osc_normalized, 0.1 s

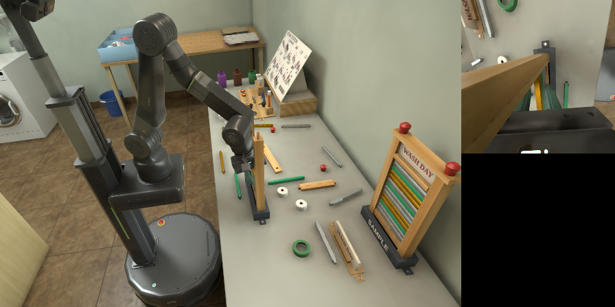R 471 -228 133, 25 0 -97, -97 0 -25, 28. Base. Camera 361 -923 814, 3 79 -62, 99 -11 -9

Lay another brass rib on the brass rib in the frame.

[0.002, 0.000, 0.082, 0.000, 0.000, 0.000, 0.48, 0.000, 0.000, 0.000]
